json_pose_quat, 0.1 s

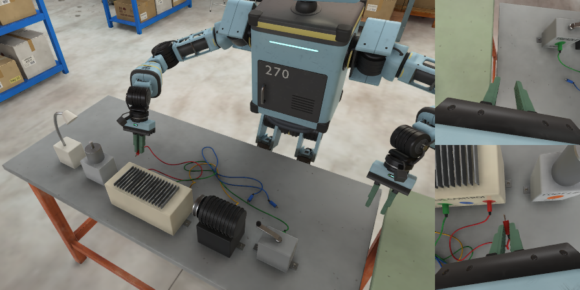R 497 -431 107, 33 7 -94, 16 -99 -1, 10. L 415 397 174, 41 -7 -91, -18 -98 -1, 32. Base. Camera 1132 284 911, -65 -38 -66, -49 87 -1
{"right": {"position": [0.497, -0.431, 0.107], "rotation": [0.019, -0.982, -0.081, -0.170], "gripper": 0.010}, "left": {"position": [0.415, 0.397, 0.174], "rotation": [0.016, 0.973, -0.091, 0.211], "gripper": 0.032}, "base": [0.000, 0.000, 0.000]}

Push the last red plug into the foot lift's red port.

{"right": {"position": [0.512, -0.460, 0.105], "rotation": [0.002, -0.985, -0.022, -0.170], "gripper": 0.000}}
